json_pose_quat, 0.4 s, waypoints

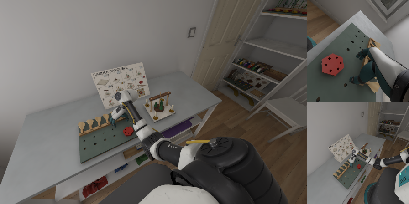R 523 -111 58, 0 0 -100, 14 99 0, 72, tips 15 3 124, 24 90 126, 6 90 126, -10 40 66, -22 39 59. Base. Head -36 45. Camera 72 -50 683, 56 -42 -72, -59 -81 2
{"arm": {"position": [0.523, -0.111, 0.058], "rotation": [0.000, 0.068, 0.998, -0.001], "gripper": 0.072, "thumb": [0.015, 0.003, 0.124], "index": [0.024, 0.090, 0.126], "middle": [0.006, 0.090, 0.126], "ring": [-0.010, 0.040, 0.066], "little": [-0.022, 0.039, 0.059]}, "base": [0.000, 0.000, 0.000], "head": [-0.626, 0.779]}

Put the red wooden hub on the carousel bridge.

{"arm": {"position": [0.466, -0.124, 0.062], "rotation": [0.000, -0.009, 1.000, 0.000], "thumb": [0.015, 0.003, 0.125], "little": [-0.021, 0.039, 0.059]}}
